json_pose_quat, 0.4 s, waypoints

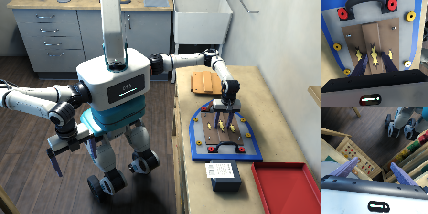R 359 -359 1004, 0 0 -100, 0 100 0, 128. L 458 375 845, 0 0 -100, -62 -79 0, 53. Base. Camera 1015 -493 1829, -58 47 -66, 61 79 2
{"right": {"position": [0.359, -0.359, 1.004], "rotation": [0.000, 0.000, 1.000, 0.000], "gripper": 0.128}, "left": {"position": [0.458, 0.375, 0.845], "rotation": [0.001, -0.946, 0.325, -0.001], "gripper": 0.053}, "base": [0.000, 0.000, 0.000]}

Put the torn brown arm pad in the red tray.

{"left": {"position": [0.458, 0.375, 0.855], "gripper": 0.043}}
